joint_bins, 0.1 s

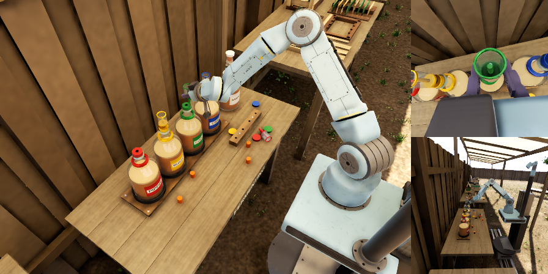R joints 31 49 45 108 45 -42 -45, 720 -8 337, 85 -3 -52, -3 -100 1, 34. Torso joints 592. Base. Camera 146 667 1050, 39 -55 -74, -83 -56 -3

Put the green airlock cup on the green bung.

126 129 127 126 128 127 128 74 128 128 128 128
